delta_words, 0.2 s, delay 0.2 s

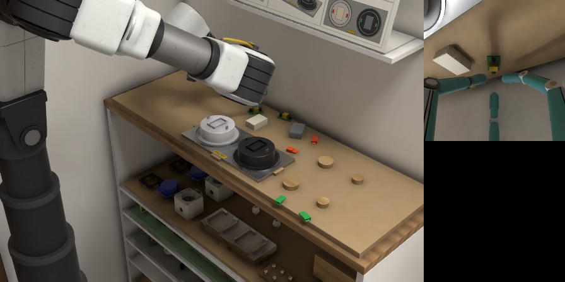R 105 770 1381, 62 78 12, 20 -31 93, 29, tips 0 -21 199, 18 10 199, -18 10 200. Base. Camera 1688, -1 55 84, 100 2 0

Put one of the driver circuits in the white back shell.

R down 18 near 1 open 1t500500500i500500500m500500500 B500500500
